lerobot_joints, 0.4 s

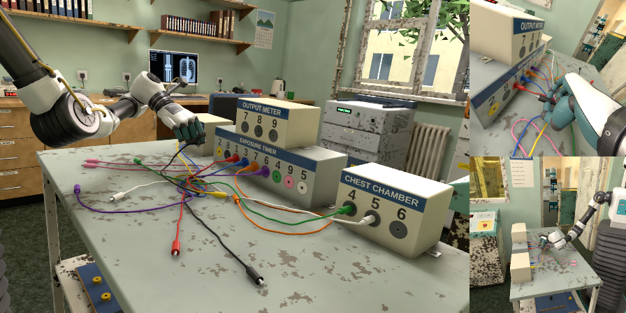R joints 13 25 83 -29 -112 127, 361 -547 882, 10 -42 -90, -72 -65 23, 1, tips 18 35 106, 19 57 108, 6 45 63, -10 43 56, -22 42 51. Torso joints 373. Base. Camera -505 -697 1109, 96 5 -27, 7 -99 8
{"j1.pos": 13.0, "j2.pos": 25.5, "j3.pos": 83.4, "j4.pos": -28.6, "j5.pos": -111.9, "j6.pos": 126.6, "grip.pos": 1, "thumb_x.pos": 17.7, "thumb_y.pos": 35.2, "thumb_z.pos": 105.7, "index_x.pos": 18.6, "index_y.pos": 57.1, "index_z.pos": 107.6, "middle_x.pos": 6.4, "middle_y.pos": 45.4, "middle_z.pos": 62.7, "ring_x.pos": -9.9, "ring_y.pos": 43.2, "ring_z.pos": 55.6, "little_x.pos": -21.8, "little_y.pos": 41.7, "little_z.pos": 51.0, "t1.pos": 372.8, "forward.pos": 0.0, "left.pos": 0.0, "turn_left.pos": 0.0}

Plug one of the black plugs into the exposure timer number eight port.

{"j1.pos": 13.5, "j2.pos": 24.9, "j3.pos": 83.0, "j4.pos": -29.4, "j5.pos": -111.9, "j6.pos": 126.3, "grip.pos": 1, "thumb_x.pos": 20.0, "thumb_y.pos": 57.3, "thumb_z.pos": 91.7, "index_x.pos": 23.6, "index_y.pos": 35.1, "index_z.pos": 90.2, "middle_x.pos": 6.4, "middle_y.pos": 45.5, "middle_z.pos": 62.7, "ring_x.pos": -10.0, "ring_y.pos": 42.7, "ring_z.pos": 55.8, "little_x.pos": -21.5, "little_y.pos": 41.7, "little_z.pos": 51.0, "t1.pos": 372.8, "forward.pos": -1.2, "left.pos": -1.4, "turn_left.pos": 0.0}
